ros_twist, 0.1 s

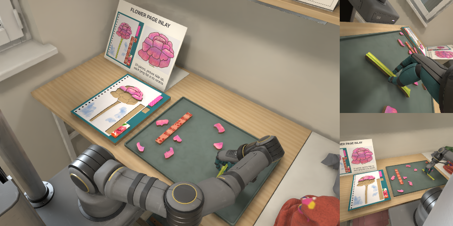R 398 -219 26, 0 4 -100, -12 99 4, 4, tips 13 27 105, 13 49 105, 5 37 60. Base. Camera -141 -419 845, 55 44 -71, 64 -77 1

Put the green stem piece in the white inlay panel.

twist: {linear: {x: -0.013, y: 0.101, z: 0.059}, angular: {x: 0.00, y: 0.00, z: 0.00}}
gripper: {position: 0.000}
thumb: {thumb_x: 0.000, thumb_y: 0.000, thumb_z: 0.000}
index: {index_x: 0.000, index_y: 0.000, index_z: 0.000}
middle: {middle_x: 0.000, middle_y: 0.000, middle_z: 0.000}
cmd_vel: {linear: {x: 0.000, y: 0.000}, angular: {z: 0.00}}
